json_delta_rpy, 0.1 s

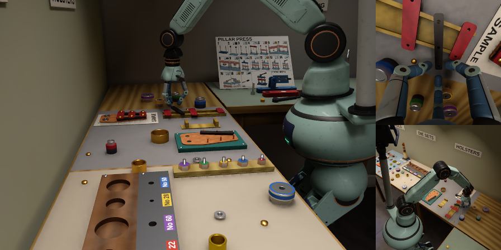R 495 -140 42, 0 -1 -100, 100 5 0, 31, tips 0 -23 146, 20 12 147, -21 12 147. Base. Camera 271 1074 379, 13 -93 -33, -99 -13 0

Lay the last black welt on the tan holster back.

{"arm": {"position": {"x": 0.0, "y": 0.8, "z": -3.1}, "grip": 0.21}}
